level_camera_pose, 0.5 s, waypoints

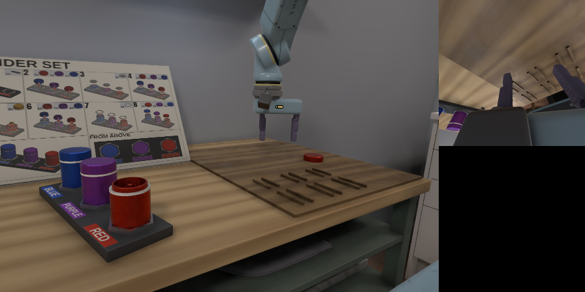R 111 117 666, 0 100 -1, 100 0 1, 63. Base. Camera 206, 1 21 98, 100 -2 0
R528529416500600499600500501063 B500500500

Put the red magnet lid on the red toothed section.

R559537439500600499600500508063
